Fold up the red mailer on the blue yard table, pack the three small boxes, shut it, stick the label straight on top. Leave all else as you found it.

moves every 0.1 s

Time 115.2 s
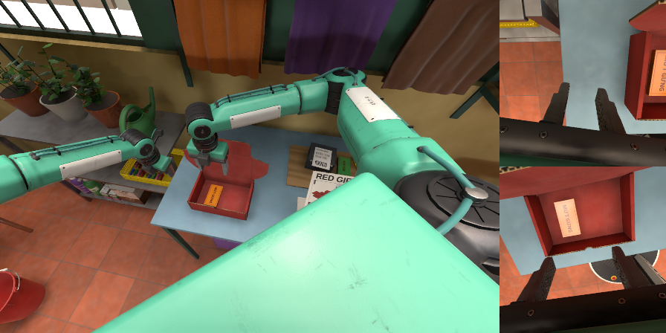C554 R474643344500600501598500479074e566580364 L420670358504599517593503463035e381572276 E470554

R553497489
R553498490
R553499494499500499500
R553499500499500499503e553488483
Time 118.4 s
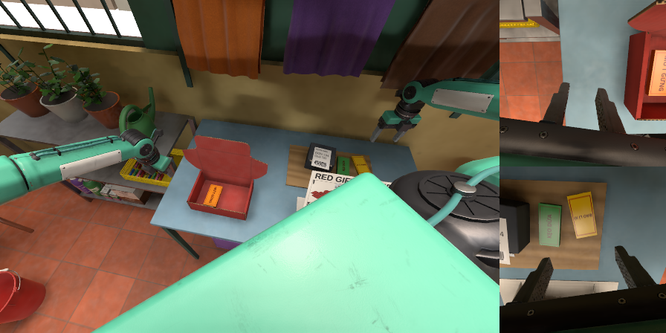C554 R636654389500600500600500503081e647556306 L419670359504599517593503463035e380572276 E470554

R500548499
R499542498
R500532498
R500522498
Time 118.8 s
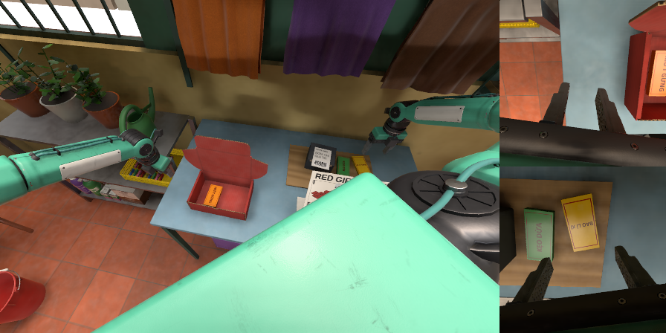C554 R636672389500600500600500503081e643560314 L419670358504599517593503463035e380572276 E470554

R499510498
hold
hold
hold
R500499499
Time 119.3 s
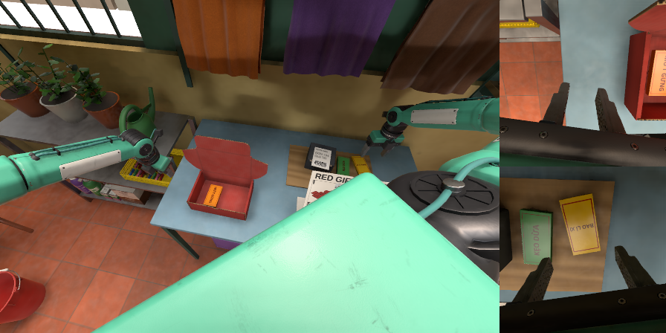C554 R636675389500600500600500503081e642561316 L419670358504599517593503463035e380572276 E470554

hold
R500504499500499500500
R500512498
R500524498500498500500
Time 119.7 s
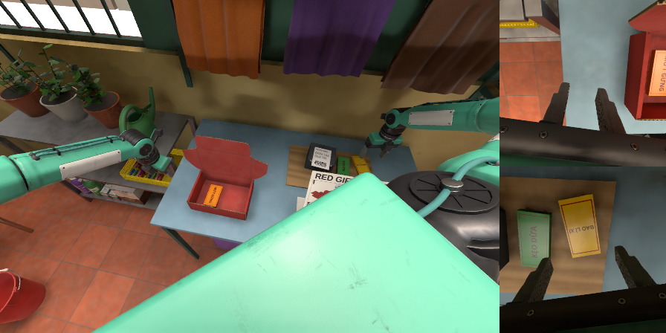C554 R636679389500600500600500504081e641562317 L419670358504599517593503463035e380572276 E470554

R501535499500498500500
R500538499500498500500
R500534499
R500526499
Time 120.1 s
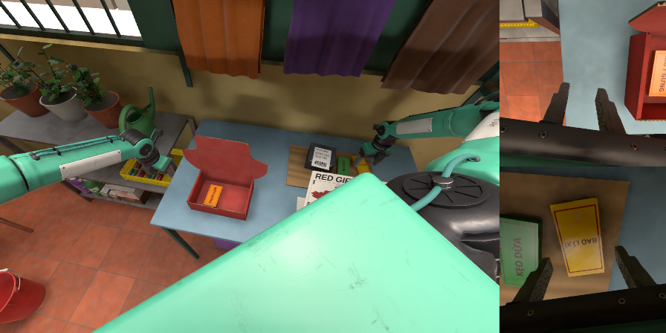C554 R636694389500600499600500507081e636569325 L419671358504599517593503463035e380572276 E470554

R500519498e488512514
R500512498
hold
R500500498
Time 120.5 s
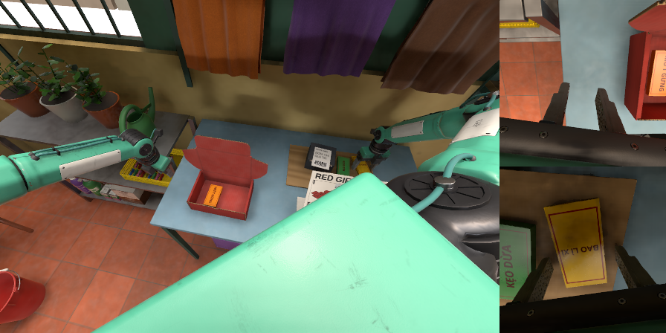C554 R636699389500600500600500507081e633572328 L419670358504599517593503463035e380572276 E470554

hold
R500498499500500500480
hold
hold
hold
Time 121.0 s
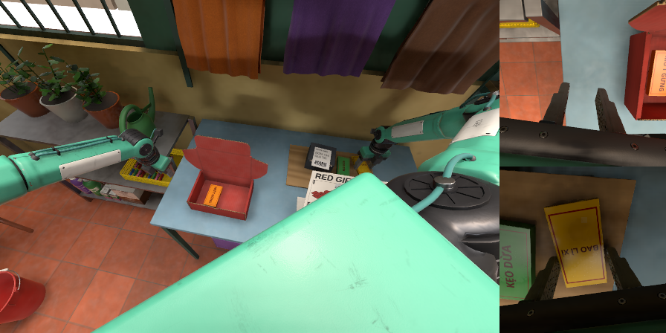C554 R636699389500600500600500507061e633572328 L419670358504599517593503463035e380572276 E470554

R499499498500500500489
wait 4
R500499499500500500490
hold
hold
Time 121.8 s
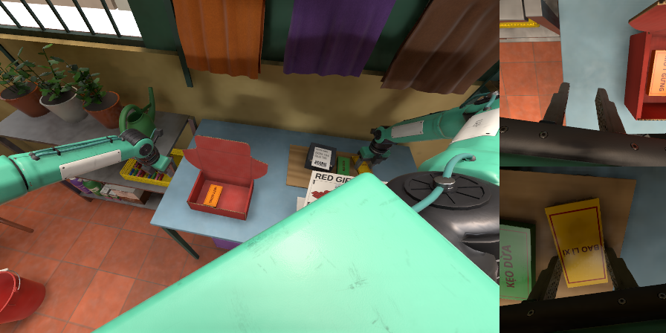C554 R636699389500600500600500507056e633572329 L419670358504599517593503463035e380572276 E470554

R499487498
R499473498
R500458498
R499449498
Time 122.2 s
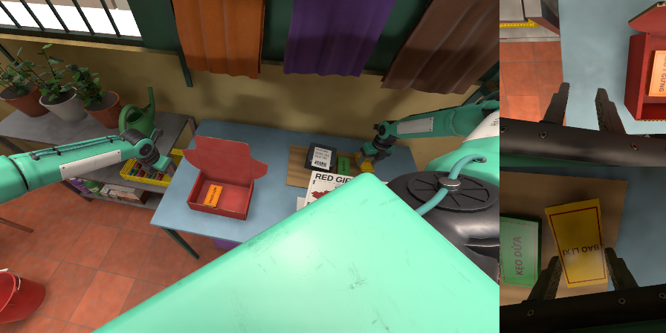C554 R636690389500600500600500507056e637567323 L419670358504599517593503463035e380572276 E470554

R499444499
R499444499
R499444499
R497445498
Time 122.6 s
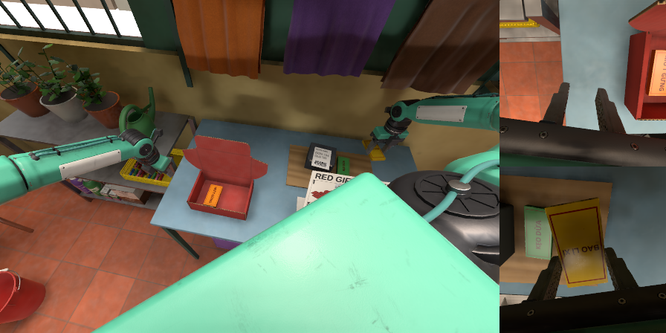C554 R636667389500600500600500507056e645559311 L419670358504599517593503463035e380572276 E470554

R489447498e510494479
R480450497500502500500
R467460496500503500500
R456472494500504500500
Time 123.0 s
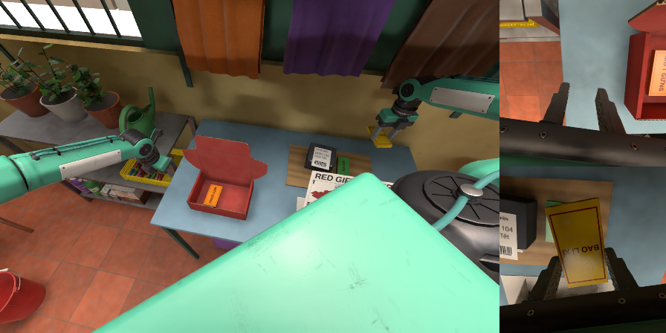C554 R629647388500600500600500504056e648556303 L419670359504599517593503463035e380572276 E470554

R448484494500504500500
R445492494499504501500
R444497493499504501500
R445499492500505500500
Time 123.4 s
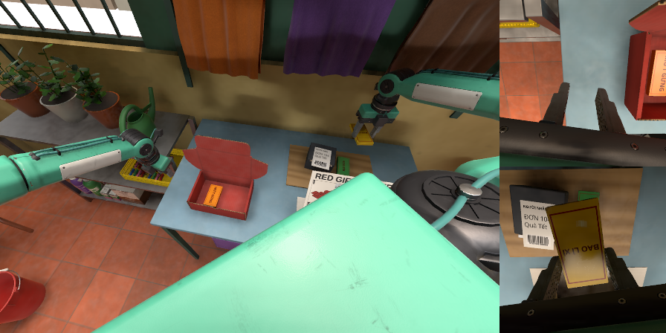C554 R607642386500600500600500498056e647557306 L419670359504599517593503463035e380572276 E470554

R445499492500505500500
R445499493500504500500
R445498493500504501500
R445498493500505501500
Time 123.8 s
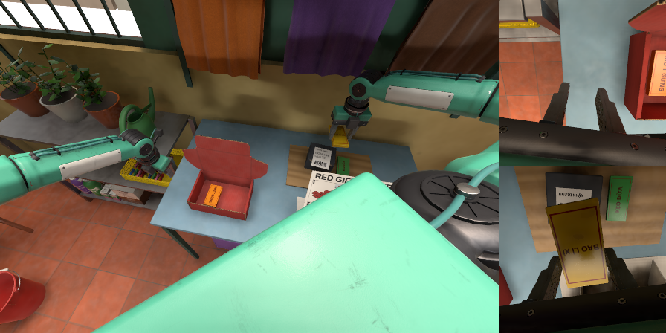C554 R584642383500600500600500492056e643559315 L419670358504599517593503463035e380572276 E470554

R445499493500505500500
R445499492500504500500
R446498489500504500500
R448498485500504500500e478507530
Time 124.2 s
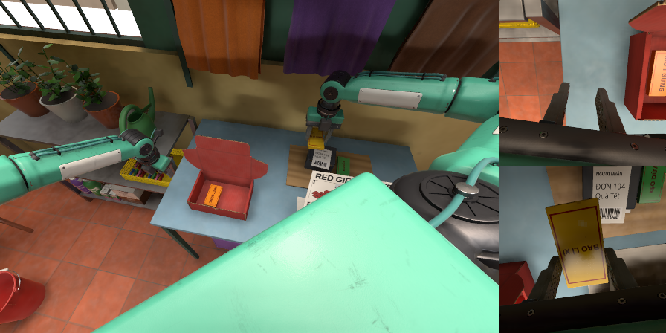C554 R561642380500600500599500485056e635564327 L420670358504599517593503463035e380572276 E470554

R451498476500504500500
R457497468501503500500
R465499457500502500500
R472499452
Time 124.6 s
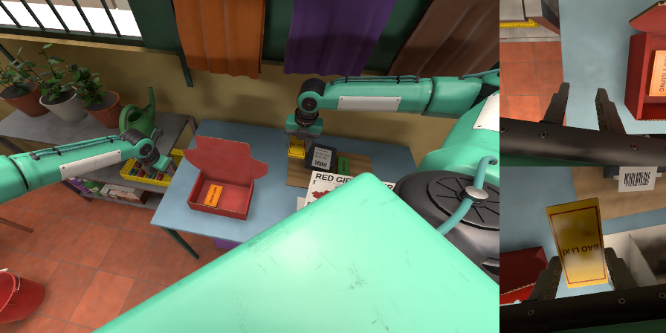C554 R543642367500600500598500480056e629566334 L420670358504599517593503463035e380572276 E470554

R479499448
R482500447
R480504449
R474508454
